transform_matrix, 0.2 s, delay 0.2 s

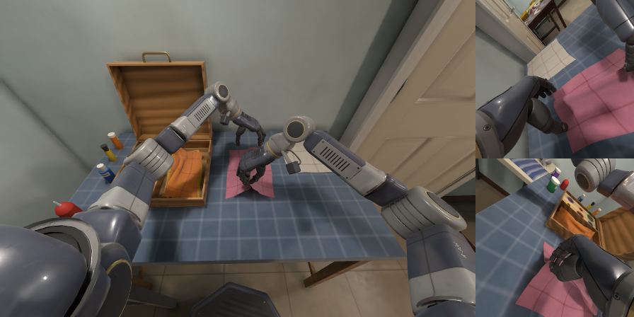R 453 62 69, -1 0 -100, -23 97 0, 0, tips 15 45 121, 20 59 124, 4 58 124, -13 56 122, -28 57 109. L 643 106 71, 0 -2 -100, -25 97 -2, 74, tips 15 -2 125, 21 -92 125, 4 -91 125, -12 -92 121, -27 -93 107. Base. Head 14 46. Camera 113 20 534, 67 17 -72, 25 -97 0
right matrix: -0.974 -0.228 -0.008 0.453 -0.228 0.974 0.002 0.062 0.007 0.004 -1.000 0.069; gripper: 0.000; thumb: 0.015 0.045 0.121; index: 0.020 0.059 0.124; middle: 0.004 0.058 0.124; ring: -0.013 0.056 0.122; little: -0.028 0.057 0.109
left matrix: -0.967 -0.253 0.001 0.643 -0.253 0.967 -0.016 0.106 0.003 -0.016 -1.000 0.071; gripper: 0.074; thumb: 0.015 -0.002 0.125; index: 0.021 -0.092 0.125; middle: 0.004 -0.091 0.125; ring: -0.012 -0.092 0.121; little: -0.027 -0.093 0.107
base: 0.000 0.000 0.000
head: 0.248 0.800

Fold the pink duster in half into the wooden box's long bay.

right matrix: -0.974 -0.228 -0.008 0.453 -0.228 0.974 0.003 0.061 0.007 0.004 -1.000 0.069; thumb: 0.016 0.049 0.120; index: 0.021 0.054 0.123; middle: 0.004 0.057 0.123; ring: -0.013 0.055 0.122; little: -0.028 0.058 0.109
left matrix: -0.971 -0.239 0.004 0.650 -0.239 0.971 -0.016 0.106 0.000 -0.017 -1.000 0.044; gripper: 0.086; thumb: 0.015 0.004 0.125; index: 0.021 -0.097 0.125; middle: 0.004 -0.097 0.125; ring: -0.012 -0.098 0.121; little: -0.028 -0.097 0.106
